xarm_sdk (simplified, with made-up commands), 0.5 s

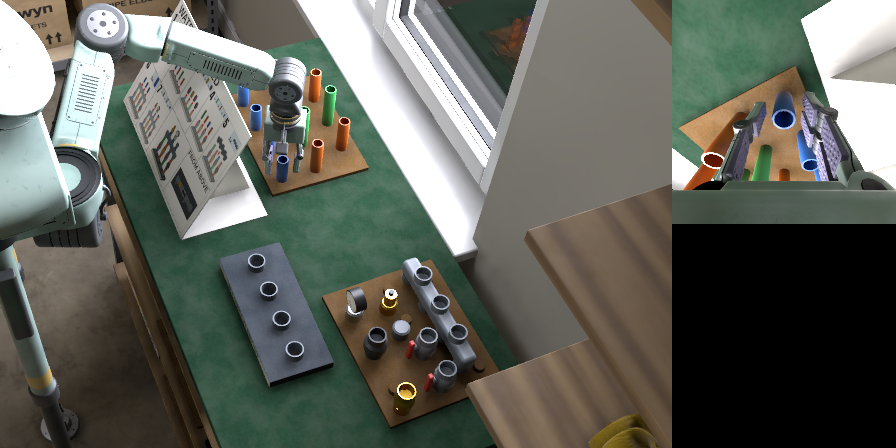R 702 169 800, 0 0 -100, -89 45 0, 46. Base. Camera 121 -1113 2431, 30 53 -79, 91 -40 8
arm.set_servo_cartesian([701.9, 168.9, 800.0, -179.9, -0.1, -116.9])
arm.set_gripper_position(324)
base.move(0.0, 0.0, 0.0)

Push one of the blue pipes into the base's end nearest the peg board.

arm.set_servo_cartesian([701.9, 168.8, 801.1, -179.9, 0.0, -117.0])
arm.set_gripper_position(5)
base.move(-0.2, 0.2, 0.0)
